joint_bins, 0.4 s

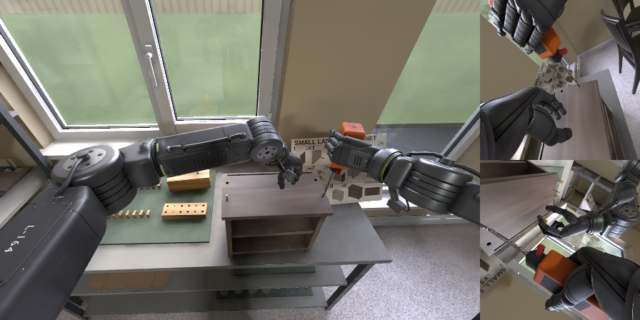R joints 80 84 -83 133 23 -27 -15, 531 -262 1186, 94 -24 -24, 24 97 -4, 30, tips 8 8 106, 18 56 108, 3 44 100, -10 44 98, -26 66 93. L joints 86 7 -86 85 70 -59 26, 516 -145 1078, 0 0 -100, -57 82 0, 22, tips 12 -22 105, 20 -57 105, 5 -57 105, -8 -34 55, -18 -33 50. Torso joints 800. Base. Head -2 40. Camera 137 -4 1480, 77 -3 -64, -3 -100 0

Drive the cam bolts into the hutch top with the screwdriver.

126 128 128 127 124 129 130 46 128 128 128 128 128 128 128 128 128 128 128 128 128 128 128 128 128 128 127 128 128 128 71 128 128 128 128 128 128 128 128 128 128 128 128 128 128 128 128 128 128 128 128 128
